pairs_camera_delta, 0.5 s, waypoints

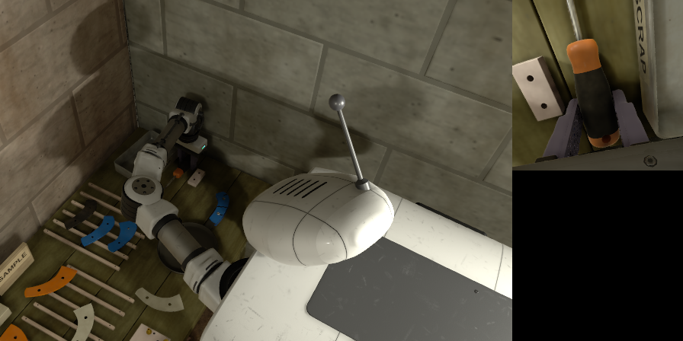R -215 -25 1606, -11 65 75, -86 -44 26, 32. Base. Camera 1237, 9 -65 -76

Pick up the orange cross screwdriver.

position x=-3 y=-38 z=-42 rotation rx=+10.3 ry=-6.5 rz=-12.8 grip=-2 | base forward=+0 left=+0 turn_left=+0.0
